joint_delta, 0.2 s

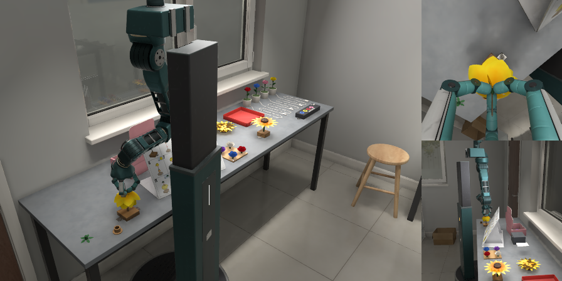R joints -88 -29 123 -40 -94 -92, 155 126 112, 1 0 -100, -100 5 -1, 6, tips 0 -10 136, 11 6 136, -10 6 136. Torso joints 790. Base. Camera -724 1050 996, 41 -79 -46, -89 -46 0

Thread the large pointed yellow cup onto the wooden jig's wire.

R500500500500501501503t500497500i501500500m499500500
